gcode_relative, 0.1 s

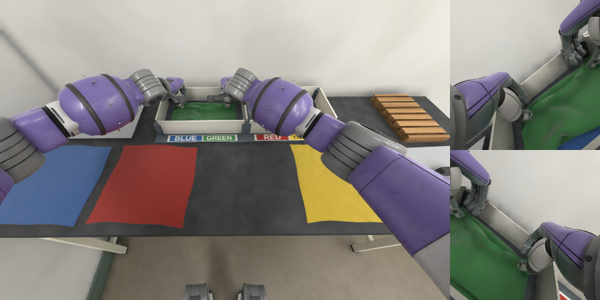R 703 -3 42, 25 4 -97, 95 16 26, 17, tips 15 30 125, 21 62 125, 4 62 125, -13 62 122. L 700 163 42, 25 -4 -97, -96 13 -26, 15, tips 15 -32 124, 21 -61 125, 3 -62 125, -13 -62 122. Base. Head 0 54. Camera 170 0 468, 58 0 -81, 0 -100 0

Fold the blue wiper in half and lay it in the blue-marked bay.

T1 G91 G1 X-2.3 Y0.2 Z8.4 A0.0 B0.8 C0.0 S15.2
T2 G91 G1 X-1.7 Y-0.8 Z8.3 A0.0 B0.8 C-0.1 S15.1
